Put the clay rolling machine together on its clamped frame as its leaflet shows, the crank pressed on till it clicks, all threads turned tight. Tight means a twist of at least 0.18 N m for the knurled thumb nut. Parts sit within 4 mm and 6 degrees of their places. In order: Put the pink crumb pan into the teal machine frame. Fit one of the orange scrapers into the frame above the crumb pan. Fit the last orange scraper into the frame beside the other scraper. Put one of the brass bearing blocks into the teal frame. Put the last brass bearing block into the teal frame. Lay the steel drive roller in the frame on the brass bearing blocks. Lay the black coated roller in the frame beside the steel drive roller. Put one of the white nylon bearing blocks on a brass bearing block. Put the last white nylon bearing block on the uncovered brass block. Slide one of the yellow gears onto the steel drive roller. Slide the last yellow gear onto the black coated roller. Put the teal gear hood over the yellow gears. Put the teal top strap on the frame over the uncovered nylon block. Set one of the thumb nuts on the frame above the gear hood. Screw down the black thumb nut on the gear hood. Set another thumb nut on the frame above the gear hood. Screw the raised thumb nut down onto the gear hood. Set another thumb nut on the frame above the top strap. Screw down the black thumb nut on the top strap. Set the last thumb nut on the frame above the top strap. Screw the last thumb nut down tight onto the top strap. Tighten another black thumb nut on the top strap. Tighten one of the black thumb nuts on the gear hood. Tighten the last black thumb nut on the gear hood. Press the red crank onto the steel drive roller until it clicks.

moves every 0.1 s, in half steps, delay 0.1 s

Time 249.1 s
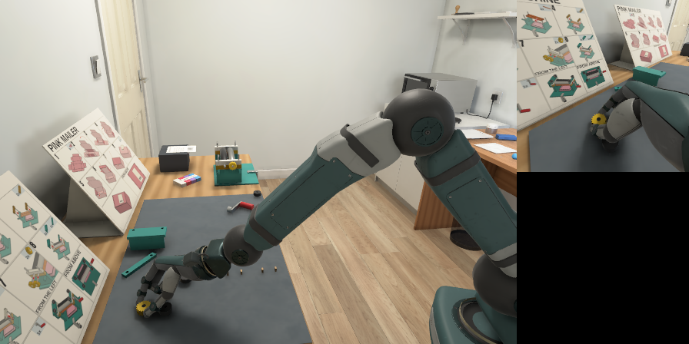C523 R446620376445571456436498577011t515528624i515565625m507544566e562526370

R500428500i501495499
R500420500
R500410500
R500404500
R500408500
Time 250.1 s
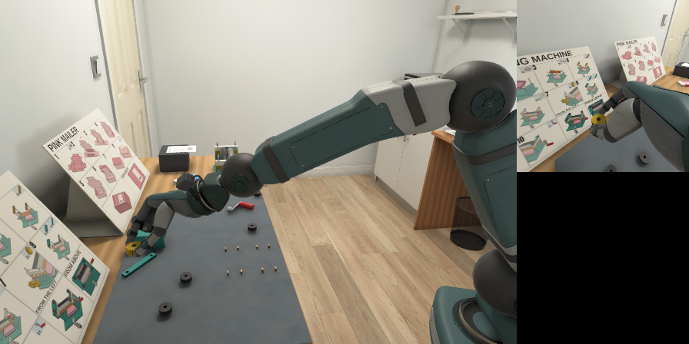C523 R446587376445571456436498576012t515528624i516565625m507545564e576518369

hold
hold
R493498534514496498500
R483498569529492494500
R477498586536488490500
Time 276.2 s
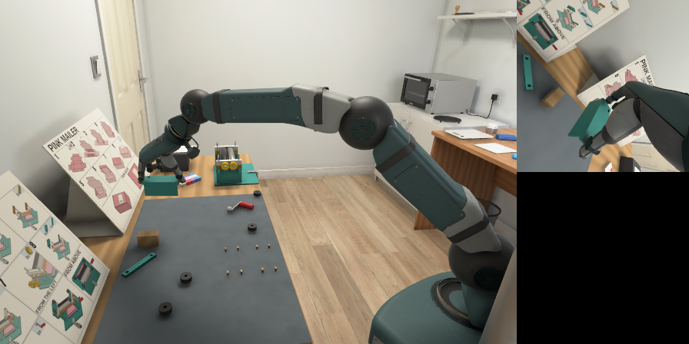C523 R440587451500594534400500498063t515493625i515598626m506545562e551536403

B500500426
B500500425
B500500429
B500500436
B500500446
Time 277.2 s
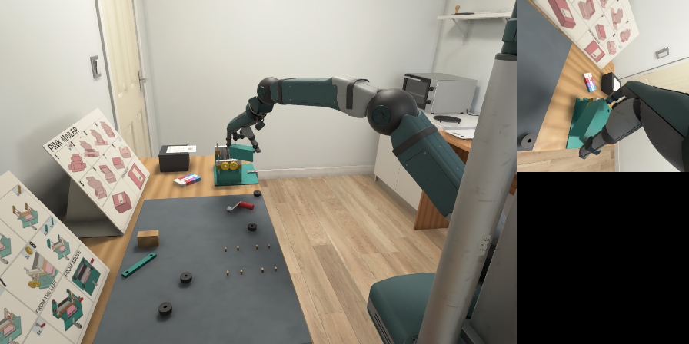C523 R488587513513594531407500538063t515493625i515598626m506545562e571536425

B521500501
B531500500
B540500500
B547500500
B553500500
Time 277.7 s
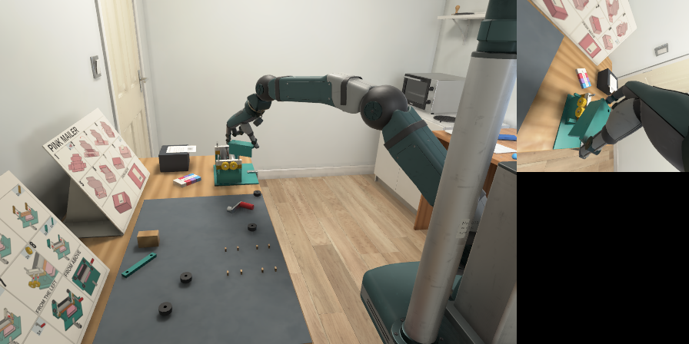C523 R487587525513594531407500537063t515493625i515598626m506545562e570536437

B560500500
B564500499
B568500499
Rt502509502 B570500499
B571500500
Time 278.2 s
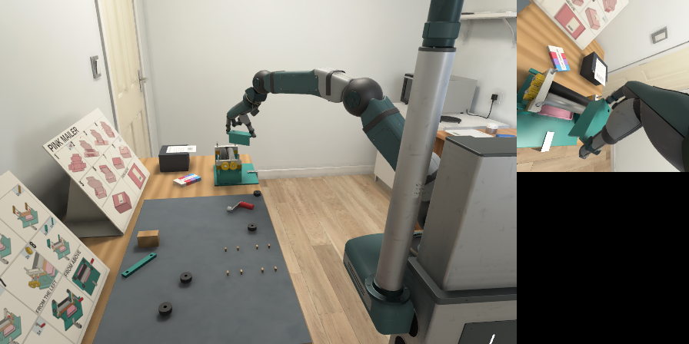C523 R484587557513594531407500537063t515493625i515598626m506545562e567536469

B570500500
B568500500
Rt499509502 B565500500
B561500500
B555500500
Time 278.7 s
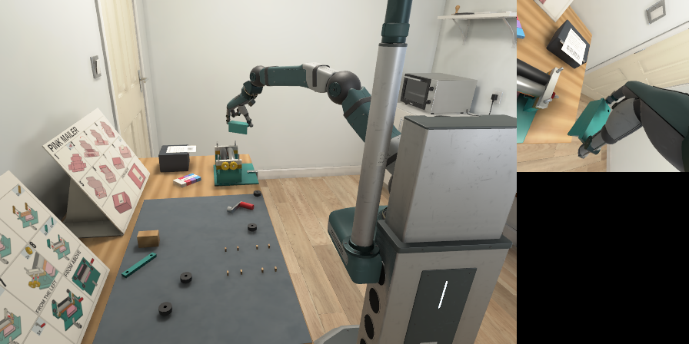C523 R481587594513594531407500538063t516493625i515598626m506545562e564536506

B547500499
B540500499
B532500500
B523500500
R501498498 B513500500
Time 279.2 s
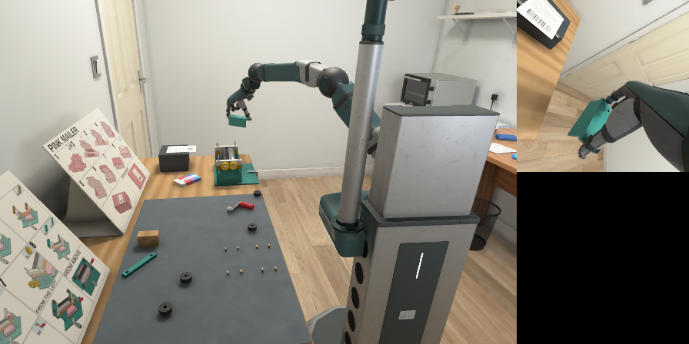C523 R479587618513594531407500538063t516493625i515598626m506545562e562536530

hold
hold
hold
hold
R485500457500494500500
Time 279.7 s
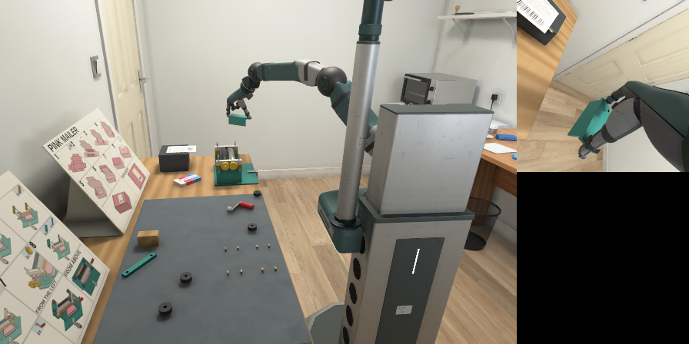C523 R479587621513594531407500538063t516493625i515598626m506545562e561536533

R468498412500486500500
R463496390500484500500
R467500392498484499500
R472502390498484499500
R476498387500482500500t499509501
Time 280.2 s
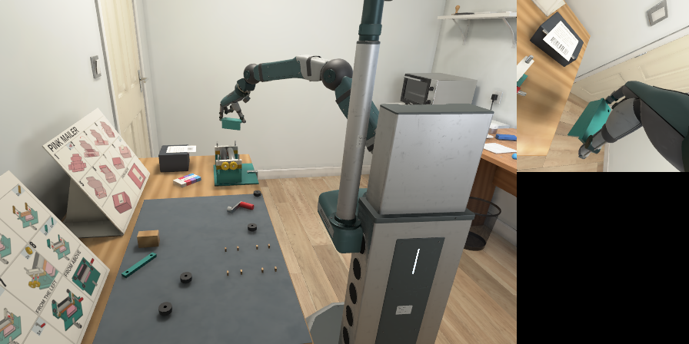C523 R471587599509594532403501526063t516493625i515598626m506545562e564527520

R481498385500482500500
R485500385498484499500
R492500384498484499500
R498498386498484499500
R503498384498482499500
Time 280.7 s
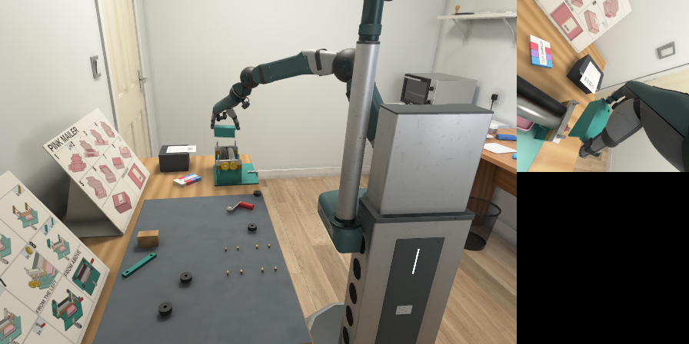C523 R468587569504594534401500510063t515494624i515598626m506545562e571519507

R508500384498482499500
R516500386498482499500
R522500387498482499500
R526504388498482499500
R527512396498484499500
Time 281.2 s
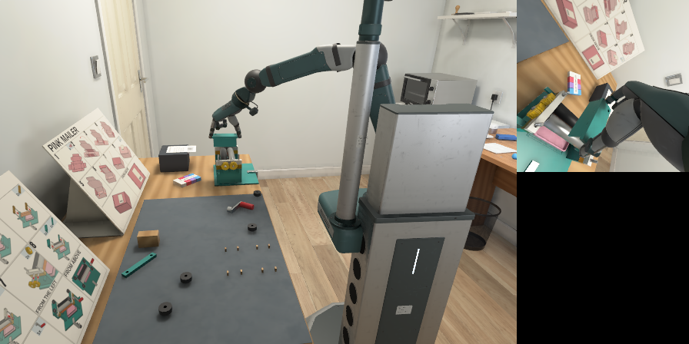C523 R472587540499594534400501494063t515494624i515598626m506545562e583513496

R518532429498488499500
R508550464
R500544487
R500522496
R501506498
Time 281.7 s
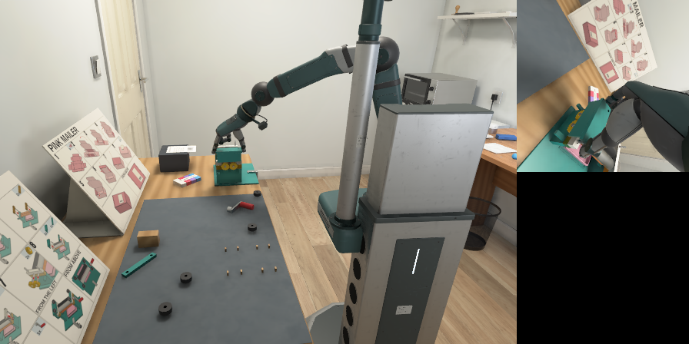C523 R475595527497594533401501487063t515494624i515598626m506545562e584513494

hold
hold
R500500500
hold
hold
R501504498
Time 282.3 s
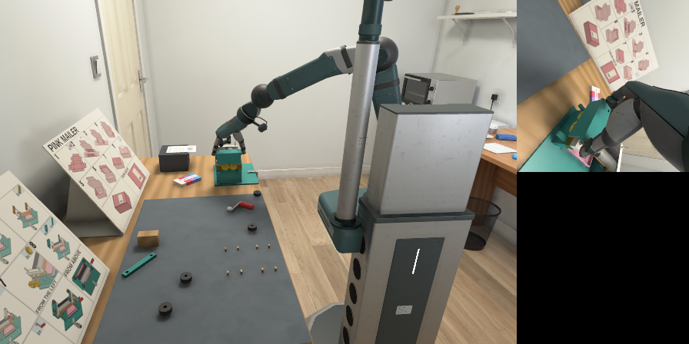C523 R475596527497595532401501487063t515494624i515598626m506545562e584513494

R504508497
R504512497
R501510498
R500510500
R500510500
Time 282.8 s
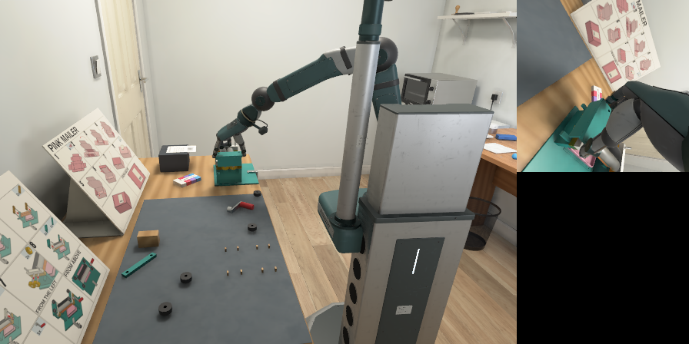C523 R475599527497595532401501487063t515494624i515598626m506545562e583513495

hold
R500502500
hold
hold
R502510501
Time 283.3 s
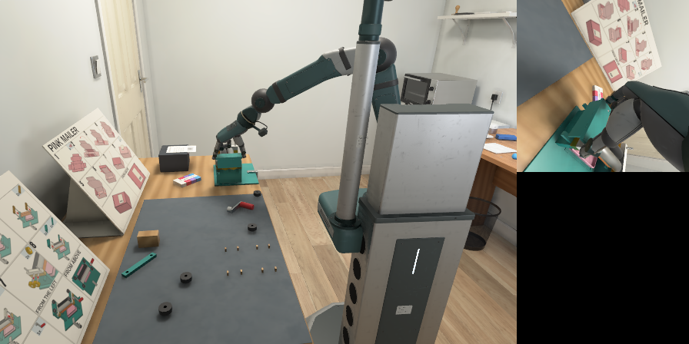C523 R475600527497595532401501487063t515494624i515598626m506545562e583513495

R502518501
R500518500
R500512500t501508502i500491502
hold
R500502500
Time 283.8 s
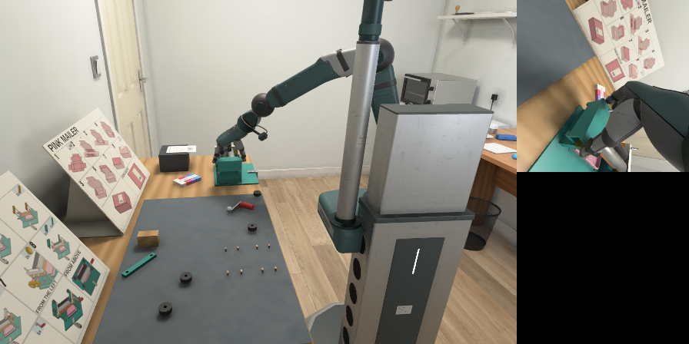C523 R475603527497595532401501487063t515494624i515599626m506545562e582514495

hold
hold
Rt501505501i500496501
Rt500501500i501500500
Rt500498500i500502500
Rt500496499i500503499
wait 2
Rt500498499i500502499m500499504
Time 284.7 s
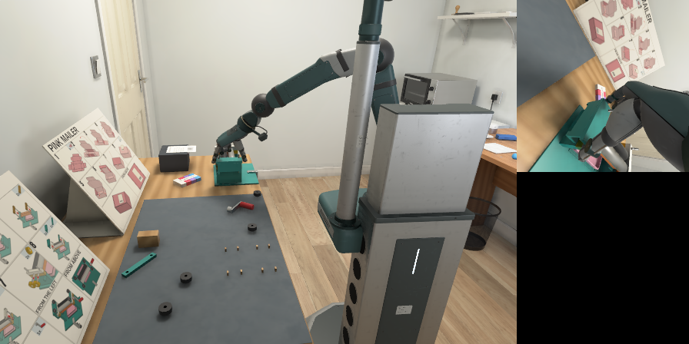C523 R475604527497595532401501487068t515490623i515601625m506545562e581514495

Ri500503499m500499506
Rm500501507
Rm500500506
Ri501501500m500500506
hold
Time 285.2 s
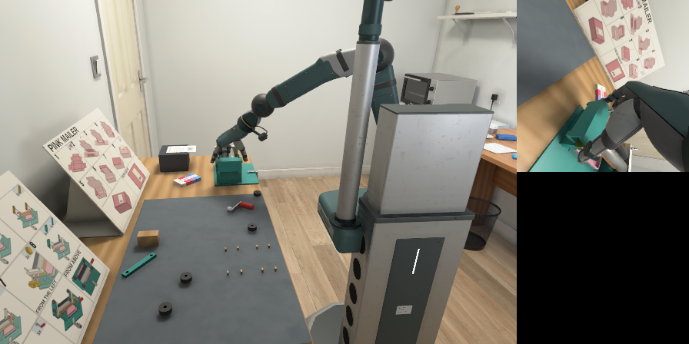C523 R475604527497595532401501487072t514488623i515605624m506545570e581514495

Rt501500501i500501500
hold
hold
hold
R500488500
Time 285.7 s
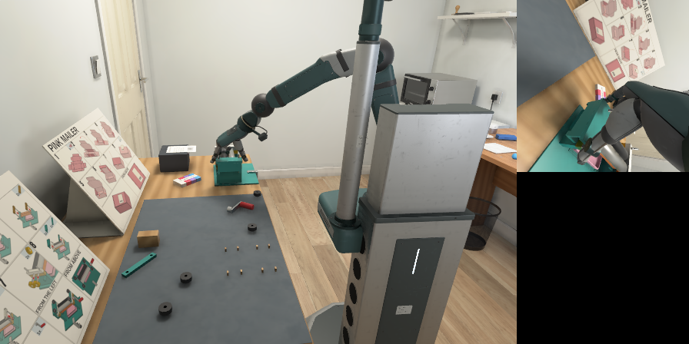C523 R475604527497595532401501487072t515487623i515605624m506544574e581514495

R500468500
R501442498
R501422498
R500428500
R500458500
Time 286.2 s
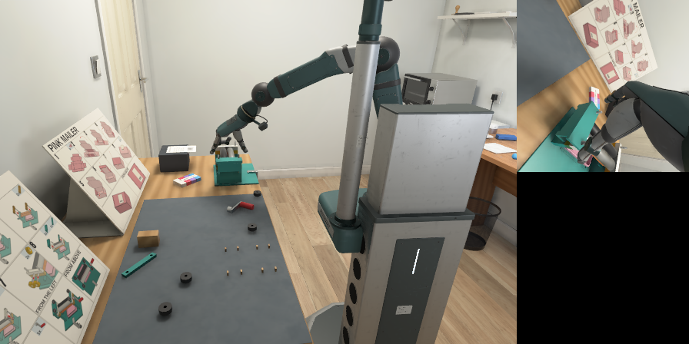C523 R475593526497595532401501487071t515488623i515605624m506544574e586512494

R499484502
hold
hold
hold
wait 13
B497500500
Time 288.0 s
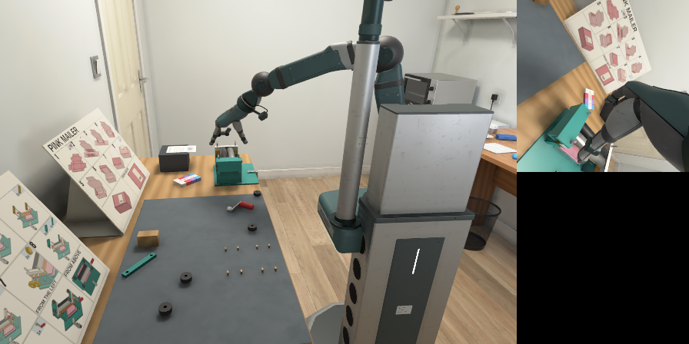C523 R475587527497595532401501487071t515488623i515605624m506544574e587512494

B489500502
B477500505
B464500508
B454500510
B445499512
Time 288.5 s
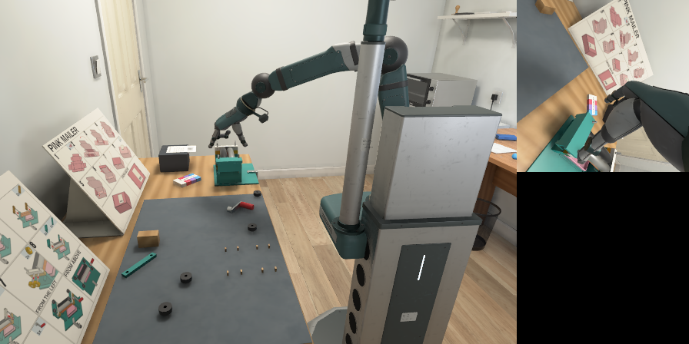C523 R475587517496595532401501486071t515488623i515605624m506544574e588512485

R501500498 B439499514
B435499513
B434499512
B435499513
B439499512
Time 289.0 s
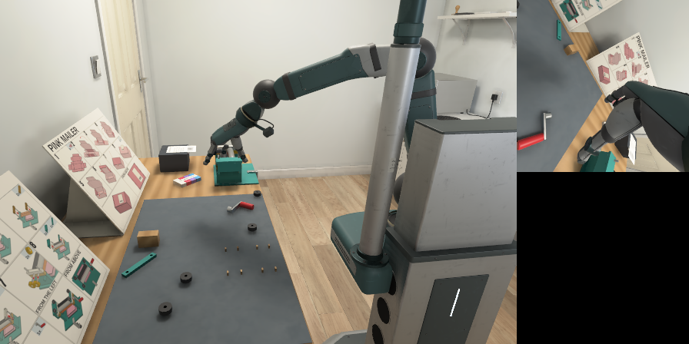C523 R477587478495595532402501481071t515488623i515605624m506544574e591512452

B445499511
B452500509
B462500507
B474500506
B487500504
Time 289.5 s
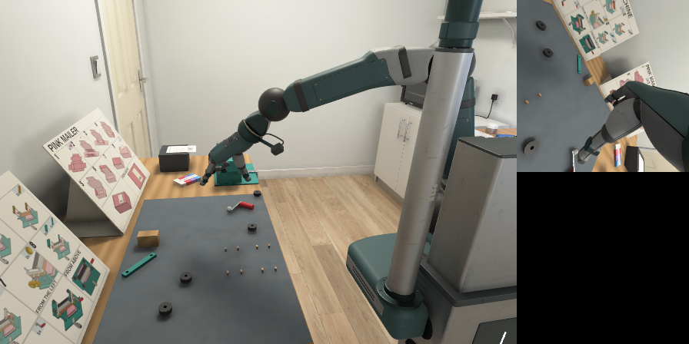C523 R480587445494594532403501477071t515488623i515605624m506544574e595512423

hold
R499500502
hold
hold
hold
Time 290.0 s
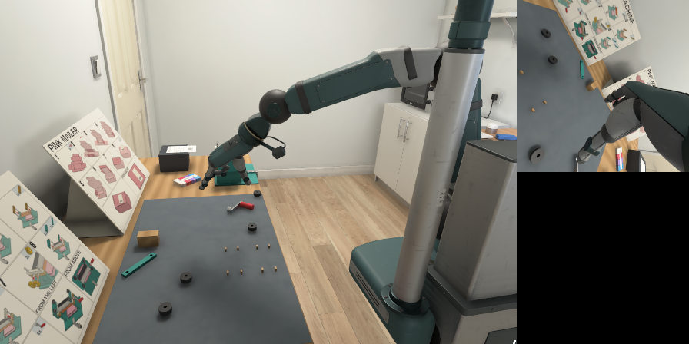C523 R480587441493595532403501477071t515488623i515605624m506544574e595512420

R496500498497502501500t500503501i500499500
R476500489489510504500t500513501i500488501
R454498481480520506500t500513501i500487501
R443498476475524506500t500512500i500489500
R442498473473526505500t500507497i500490490
